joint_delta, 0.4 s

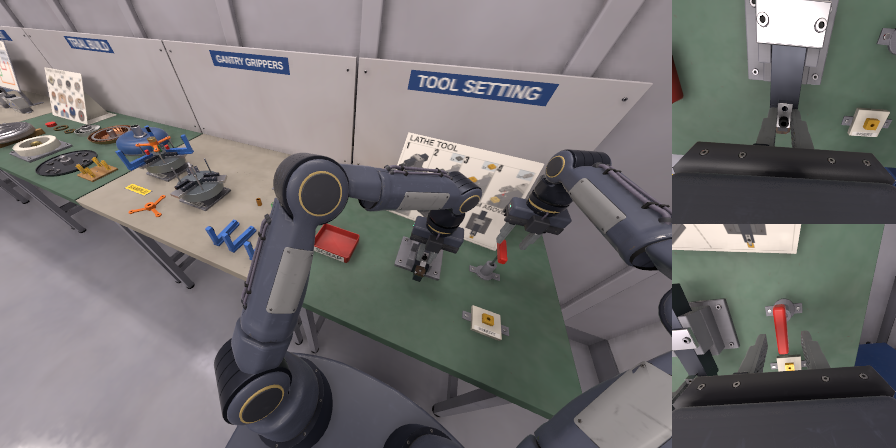R joints 8 43 26 56 -37 90 -165, 590 -239 160, -1 0 -100, 0 -100 0, 44. L joints -29 45 10 76 -24 74 47, 477 -41 117, -1 0 -100, 0 -100 0, 17. Torso joints 462. Base. Camera 47 32 627, 63 29 -72, 41 -91 0

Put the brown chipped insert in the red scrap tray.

R489470507572510471547497 L502471503490507537486483 B500500500
